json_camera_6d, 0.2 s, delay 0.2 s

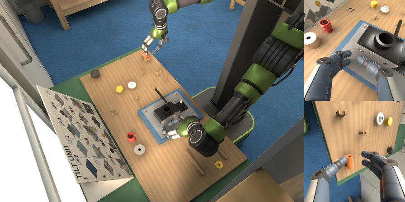R -12 -262 1139, -42 72 56, -73 10 -67, 33, tips 0 -26 146, 12 25 146, -12 24 147. L 71 111 914, -60 12 79, 50 -72 48, 14, tips 0 16 145, 12 -15 147, -12 -16 147. Base. Camera 886, -4 -55 -83
{"right": {"position": [-0.012, -0.262, 1.139], "rotation": [0.538, 0.691, -0.483, -0.734, 0.102, -0.672], "gripper": 0.033, "thumb": [0.000, -0.026, 0.146], "index": [0.012, 0.025, 0.146], "middle": [-0.012, 0.024, 0.147]}, "left": {"position": [0.071, 0.111, 0.914], "rotation": [-0.627, -0.685, -0.371, 0.501, -0.719, 0.481], "gripper": 0.014, "thumb": [0.000, 0.016, 0.145], "index": [0.012, -0.015, 0.147], "middle": [-0.012, -0.016, 0.147]}, "base": [0.000, 0.000, 0.000]}

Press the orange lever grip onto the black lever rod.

{"right": {"position": [-0.028, -0.281, 1.169], "rotation": [0.537, 0.692, -0.482, -0.769, 0.167, -0.617], "gripper": 0.033, "thumb": [0.000, -0.026, 0.146], "index": [0.012, 0.025, 0.146], "middle": [-0.012, 0.024, 0.147]}, "left": {"position": [0.073, 0.115, 0.923], "rotation": [-0.639, -0.675, -0.369, 0.499, -0.729, 0.469], "gripper": 0.022, "thumb": [0.000, 0.016, 0.146], "index": [0.012, -0.015, 0.147], "middle": [-0.012, -0.032, 0.152]}, "base": [0.000, 0.000, 0.000]}
